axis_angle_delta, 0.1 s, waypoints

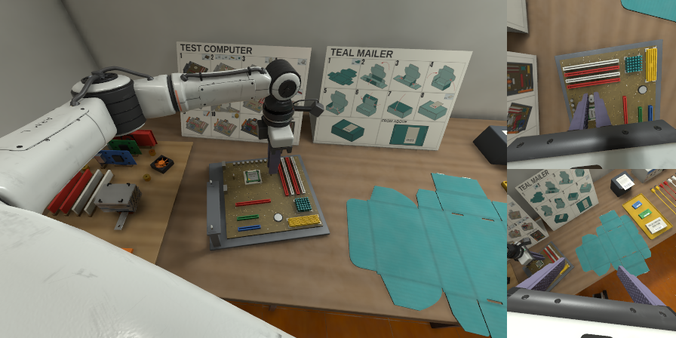R 369 -219 389, 42 3 -91, -34 -92 -19, 128. L 531 141 59, 0 0 -100, -85 -52 0, 13. Base. Camera 141 31 529, 59 26 -77, 40 -92 0

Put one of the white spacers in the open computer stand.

right position: 0.0 0.0 0.0
left position: 0.1 0.0 -0.8; rotation: -0.52 -0.32 0.79 0.4; gripper: 1.0
base: 0.0 0.0 0.0
